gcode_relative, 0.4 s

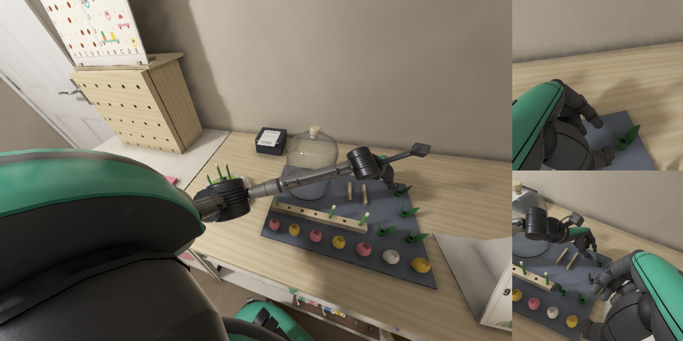R 421 -161 284, -18 38 -91, 91 42 0, 30, tips 15 24 125, 21 69 126, 4 70 125, -12 70 122, -28 72 109. L 643 11 65, 24 -56 -79, -92 -40 0, 13, tips 15 -27 125, 15 -67 125, 6 -44 74, -10 -40 66, -22 -39 60. Base. Head 42 38. Camera 127 58 500, 49 53 -70, 66 -74 -10

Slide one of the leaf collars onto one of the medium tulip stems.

T1 G91 G1 X0.0 Y0.0 Z0.0 A0.0 B0.0 C0.0 S30.0
T2 G91 G1 X3.1 Y-7.5 Z-10.3 A-0.1 B0.0 C0.6 S13.8
